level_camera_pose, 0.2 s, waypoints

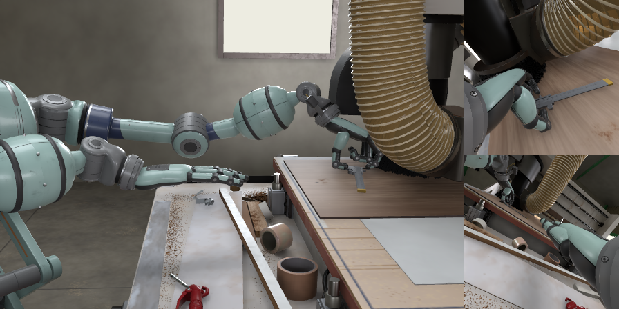R -55 340 919, 54 84 4, 84 -54 -1, 29, tips 55 104 74, 26 143 97, 4 153 102, -18 145 97. L 296 326 1169, 4 95 -31, -99 7 8, 24, tips 16 -20 106, 17 -74 108, 7 -44 71, -10 -40 64. Camera 439, 0 24 97, 100 -1 0
R486585480554584504584446499029t500500500i500500500m500500500r500500500 L574581542504595469401507508024t500500500i500500500m500500500r500500500

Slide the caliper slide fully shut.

Rr500501499 L574581542503595469401506509024t501499500i499500500m500500502r500500502
